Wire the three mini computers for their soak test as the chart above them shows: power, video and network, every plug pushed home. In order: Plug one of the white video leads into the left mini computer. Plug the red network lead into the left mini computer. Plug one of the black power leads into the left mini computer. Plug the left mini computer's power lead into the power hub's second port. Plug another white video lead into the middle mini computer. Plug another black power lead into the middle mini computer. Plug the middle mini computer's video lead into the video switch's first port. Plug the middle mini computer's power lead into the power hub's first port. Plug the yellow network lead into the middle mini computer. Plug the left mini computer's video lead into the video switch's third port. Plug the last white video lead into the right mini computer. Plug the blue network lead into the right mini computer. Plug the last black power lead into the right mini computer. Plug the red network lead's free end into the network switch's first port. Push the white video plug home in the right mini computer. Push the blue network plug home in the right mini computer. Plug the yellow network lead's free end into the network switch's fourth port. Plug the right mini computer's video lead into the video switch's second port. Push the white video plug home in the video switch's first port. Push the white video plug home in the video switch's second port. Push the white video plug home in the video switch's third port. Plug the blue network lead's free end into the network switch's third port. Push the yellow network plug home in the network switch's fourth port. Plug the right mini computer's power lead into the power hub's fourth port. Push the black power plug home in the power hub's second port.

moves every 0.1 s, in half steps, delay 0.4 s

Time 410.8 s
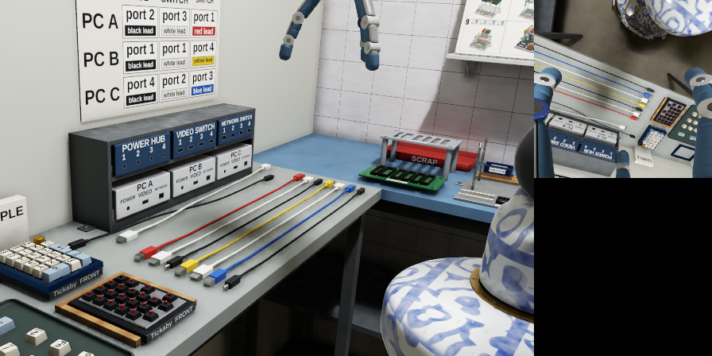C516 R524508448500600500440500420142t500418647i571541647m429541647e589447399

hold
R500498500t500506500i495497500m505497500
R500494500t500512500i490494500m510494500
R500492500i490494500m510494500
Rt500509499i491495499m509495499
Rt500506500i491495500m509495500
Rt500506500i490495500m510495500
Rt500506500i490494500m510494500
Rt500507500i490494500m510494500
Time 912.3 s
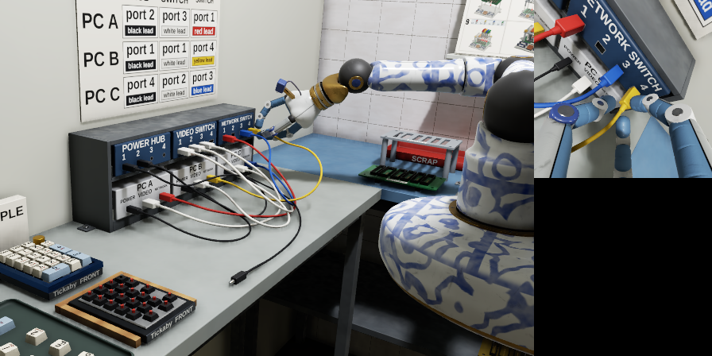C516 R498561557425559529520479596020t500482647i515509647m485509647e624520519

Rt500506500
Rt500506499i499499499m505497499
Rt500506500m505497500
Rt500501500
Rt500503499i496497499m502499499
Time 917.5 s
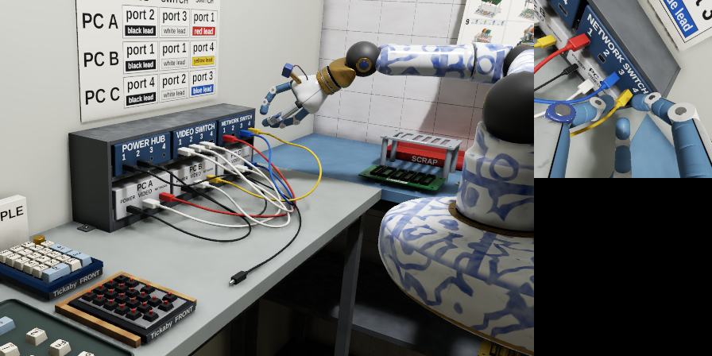C516 R503552550425562524513478597027t500479646i518511646m482511647e629513516

R493496377501460476500e464474511
R490500377501462478500
R486502376503464480500
R483504377504464481500e436464512
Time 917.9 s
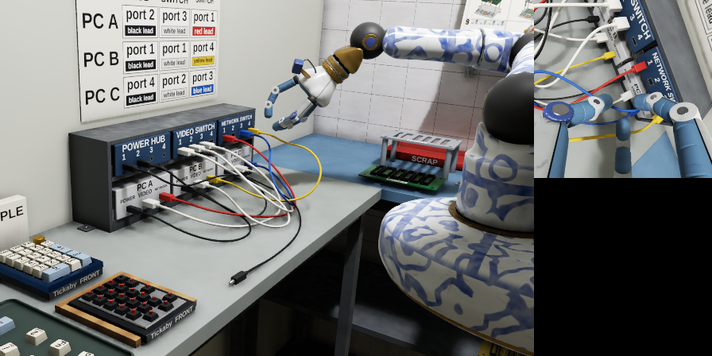C516 R505550527433574502480480596028t500478646i519511646m481511647e627507516

R483506377504466481500e428468513
R483510377504466481500e416468512
R482514378506466482500e405466506
R479516379508466483500e394466500
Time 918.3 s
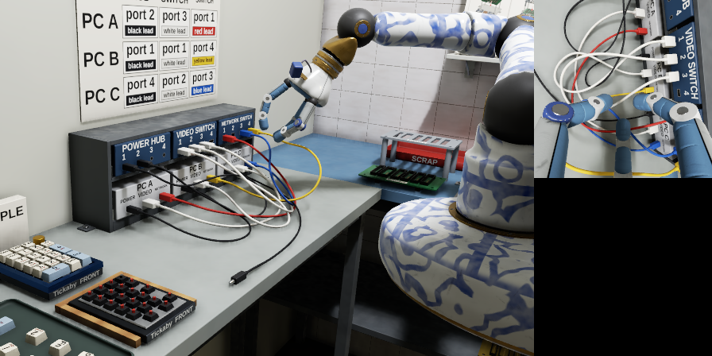C516 R503551501446584489454482587028t500478646i519511646m481511647e617499518

R479520379508466483500e385470493
R479522382510466483500e375474486
R479528382510464483500e366478474
R478534383512462484500e361484462
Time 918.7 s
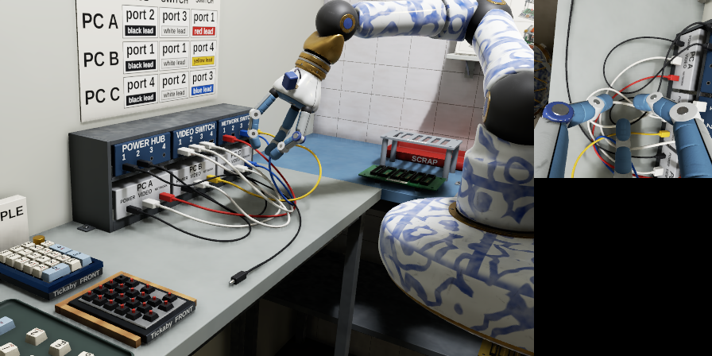C516 R500553479459590483435485574028t500478646i519511646m481511647e603493519

R478544386515460484500e355496450
R478552393518458483500e354506438
R481564406520454483500e363518432
R487572425522452484500
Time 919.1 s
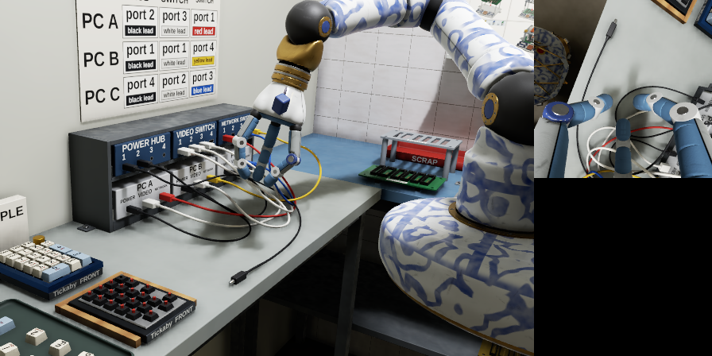C516 R496559454476595482417489554028t500478646i519511646m481511647e577487516

R493568452520458487500
R497556478515468494500
R500532493507482498500
R500510500503494500500
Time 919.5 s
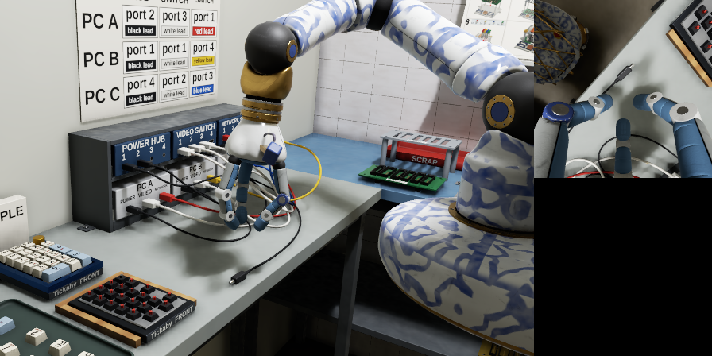C516 R492571433493599490403495524028t500478646i519511646m481511647e547488504

hold
hold
R500514497e494514501
R498528493
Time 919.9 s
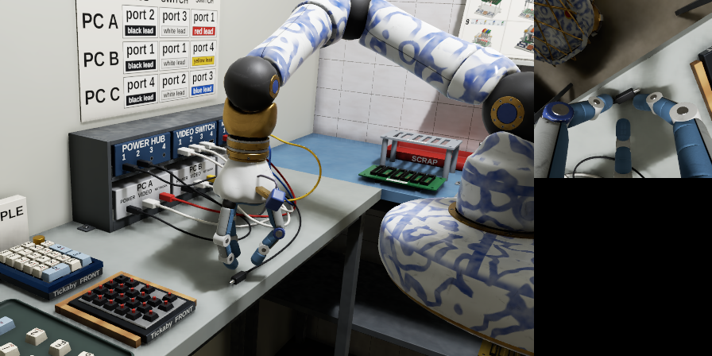C516 R491581428499600499400499504028t500478646i519511646m481511647e533493494

R499528494
R501520498
R500512500
R500512500
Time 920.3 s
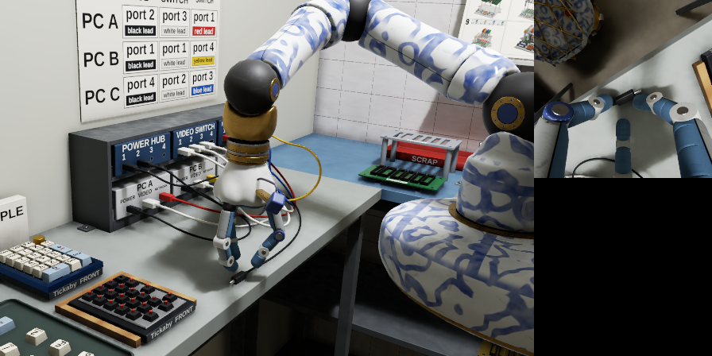C516 R491584428499600499400499505028t500478646i519511646m481511647e532495494

R502512501
Rt500503500i502501501m502498500
R500510503t500505500m504497500
R500510503i503501502
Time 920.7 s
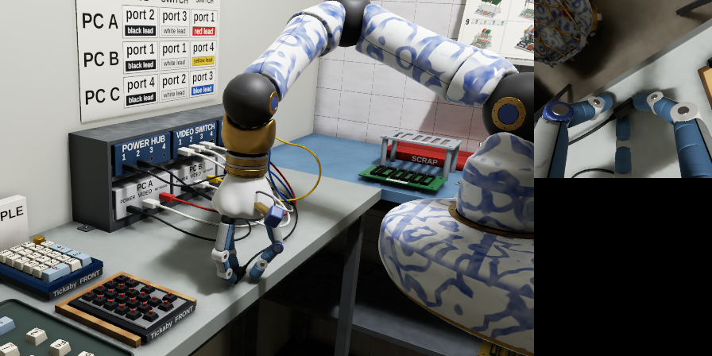C516 R491587427498600499400499505028t500478646i519511645m481511647e531496493

Rt500505500i504502502m505498500
Rt500505500m505498500
Rt500505500m505498500
Rt500505500m505497500
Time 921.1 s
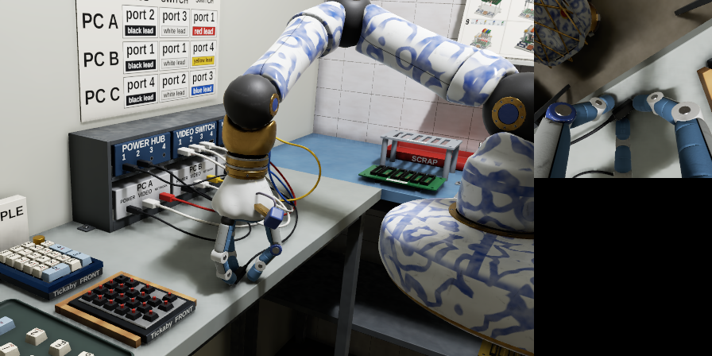C516 R491587427498600498400498505023t500482646i518510644m484509647e531496494

Rt500501500m502499499
Rt500502498i500500501m503497497
hold
Rt500503499i498499501m504497498
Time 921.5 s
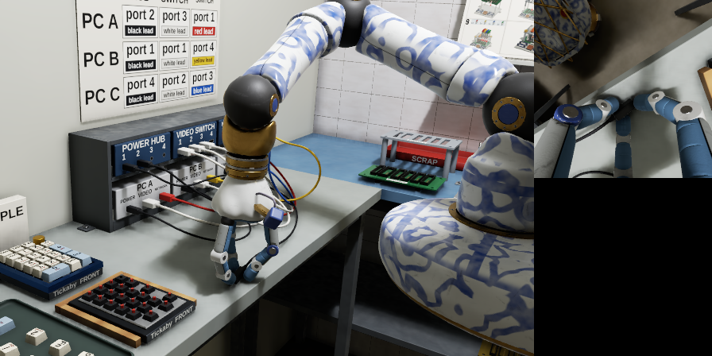C516 R491587427498600498400498505018t500487647i520511644m488508647e531496494

Rt500503499
hold
hold
hold
R500500503486500509500
